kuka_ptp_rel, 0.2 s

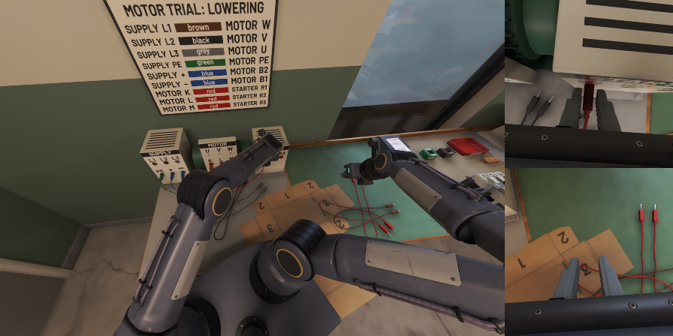R joints -10 -39 -64 120 -48 41 -6, 168 -564 215, 38 -26 -88, -56 -83 0, 24. L joints -58 82 2 44 -35 52 51, 464 -360 134, 42 -19 -89, -41 -91 0, 18. Torso joints 591. Base. Head -31 52. Camera 36 -43 748, 53 -32 -78, -52 -85 0

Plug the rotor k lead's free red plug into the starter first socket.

R: PTP_REL {A1 0.04, A2 0.01, A3 0.06, A4 0.03, A5 0.00, A6 0.00, A7 0.03}
L: PTP_REL {A1 0.02, A2 -0.04, A3 0.10, A4 -0.19, A5 0.13, A6 0.44, A7 -0.18}
L: GRIP(24.2)
SET_base({forward -0.3, left 0.2, turn_left -0.01})
